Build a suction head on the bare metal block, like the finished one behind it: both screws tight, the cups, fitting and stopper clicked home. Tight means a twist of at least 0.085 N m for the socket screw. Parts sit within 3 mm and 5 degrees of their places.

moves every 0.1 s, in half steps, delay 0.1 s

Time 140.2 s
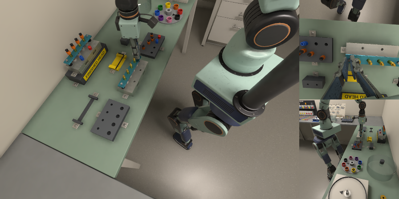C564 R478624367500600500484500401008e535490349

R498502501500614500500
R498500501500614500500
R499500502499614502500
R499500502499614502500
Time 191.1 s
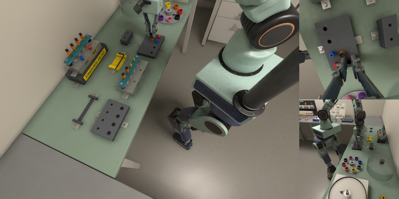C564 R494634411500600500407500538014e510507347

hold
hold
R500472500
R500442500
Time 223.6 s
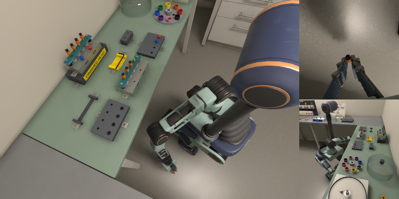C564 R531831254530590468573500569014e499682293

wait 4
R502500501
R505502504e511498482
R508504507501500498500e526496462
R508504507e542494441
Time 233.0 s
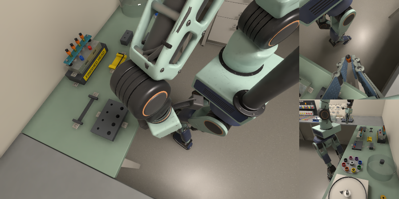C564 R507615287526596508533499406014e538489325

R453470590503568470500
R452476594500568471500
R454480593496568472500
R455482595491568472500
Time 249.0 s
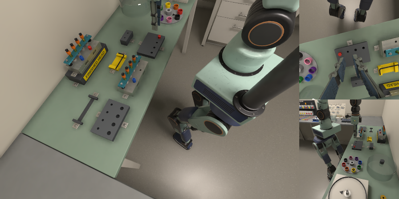C564 R501612401500600499464499407024e550485355

R514560537
R506572514e452522528
R501566504500500500500e458522523
R498542499e473514515
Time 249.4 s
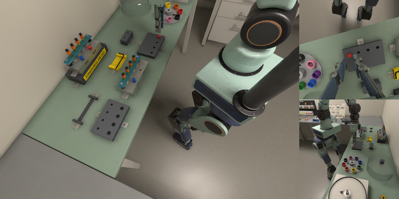C564 R504624408500600500462500407024e543489362

R501518498
hold
R500500500
hold
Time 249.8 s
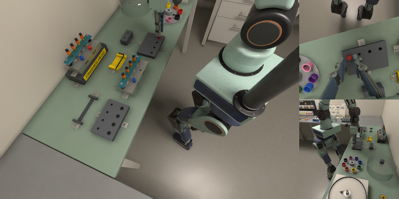C564 R504628408500600500462500407024e539491364

R500508500
R498520499
R498528499
R500526500
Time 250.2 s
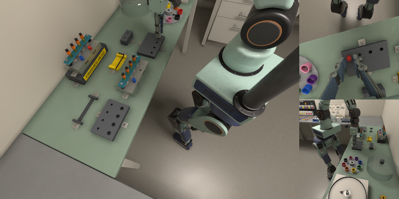C564 R504631408500600500462500407024e538492365

R500516500
R500506500
R500502500
R500500500500500500476
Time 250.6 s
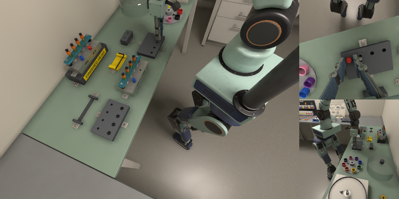C564 R504634408500600500462500407024e535493367

hold
hold
hold
hold
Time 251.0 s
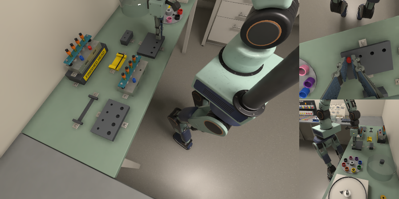C564 R504634408500600500462500407014e535493367

hold
hold
hold
R500472500
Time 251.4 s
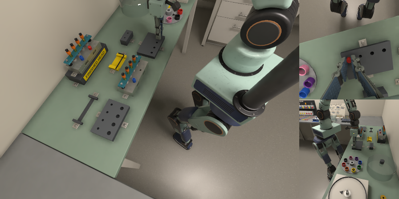C564 R504634408500600500462500407013e535493367

R499446496
R494438479
R483448458
R471470429
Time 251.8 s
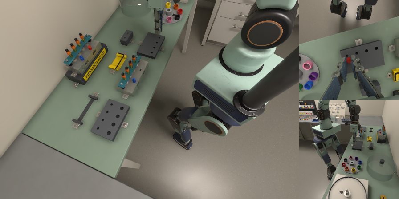C564 R502624405500600500462500407013e541489362

R462490408500500500500
R457500398
R458500396
R458500396
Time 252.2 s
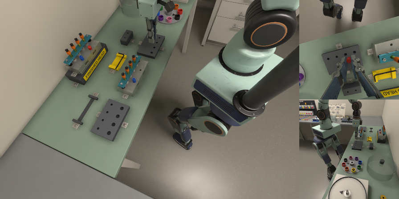C564 R494621386500600501462501407013e544487353

R458500396
R458500396
R460504401
R468514424
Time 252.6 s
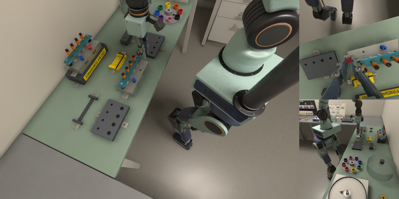C564 R485621363500600501462501407013e542486347

R479524450
R490518478
R498506493
hold
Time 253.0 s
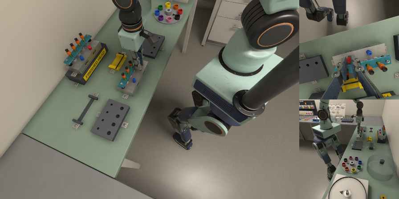C564 R481625354500600500462501407013e538488343

hold
hold
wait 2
R500508500
R498514499500502500500
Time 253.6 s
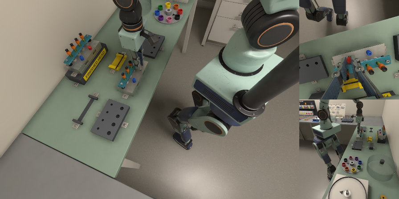C564 R481625354500600500462500407013e538488343

R499518498500514500500
R501516498500526500500
R502510501500522500500
R500510500
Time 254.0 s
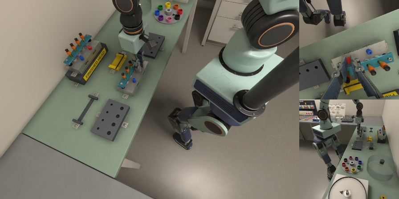C564 R481628354500600500451500413013e535489343

hold
hold
hold
hold
R500510500
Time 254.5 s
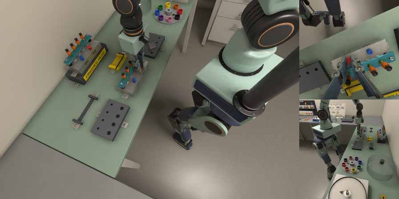C564 R481629354500600500450500414013e534490343

R500520500
R500524500
R500530500
R500532500
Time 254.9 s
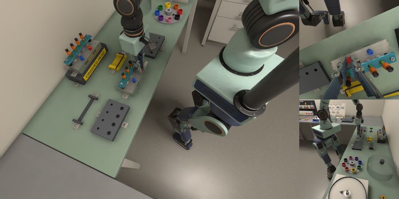C564 R481630354500600500450500413013e533490343

hold
hold
hold
R500520500
R500512500
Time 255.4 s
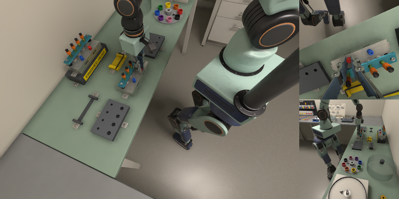C564 R481630354500600500450500414013e533490343

R500504500
R500498500
R500496500
hold
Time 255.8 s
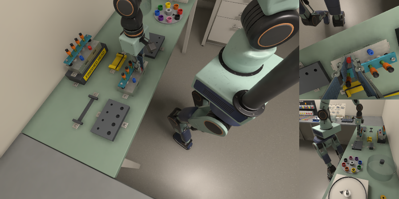C564 R481630354500600500450500414013e534490343

hold
R500496500500500500511
hold
hold
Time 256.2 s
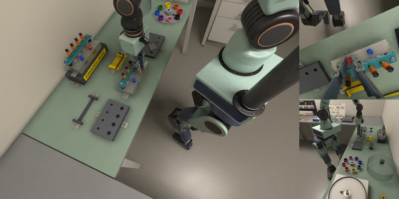C564 R481630354500600500450500413019e534490343

R500500500
R500488500
R500466500
R500438500
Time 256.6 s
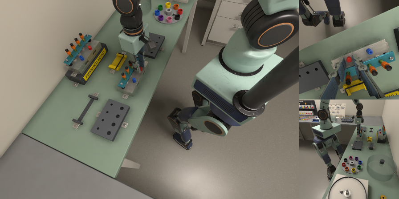C564 R481627354500600500450500414024e535489343

R500414500
R501402498500500500536
R502400501
R502408501
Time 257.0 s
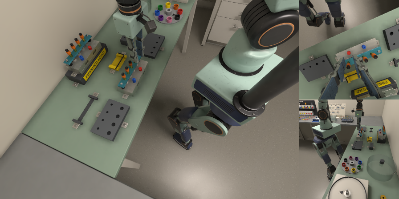C564 R481609354499600500450500413030e548485343

R500428500
R500456500
R500482500
hold
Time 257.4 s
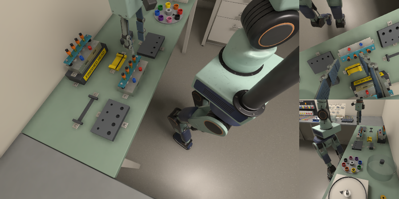C564 R481595354499600500450500413060e558482343

hold
hold
R500500500
hold
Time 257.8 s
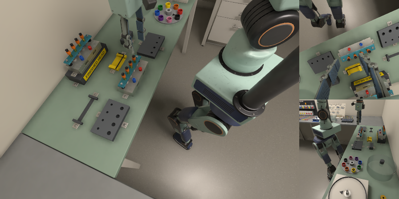C564 R481595354500600500450500413060e558482343

hold
hold
hold
hold
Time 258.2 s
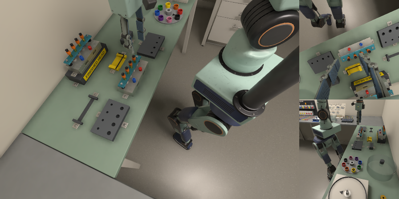C564 R481595354500600500450500413060e558482343

hold
hold
hold
hold
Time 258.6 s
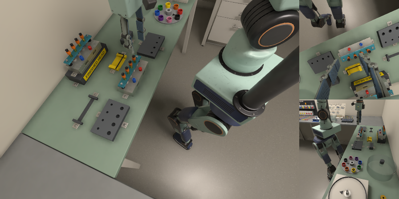C564 R481595354500600500450500413060e558482343

done
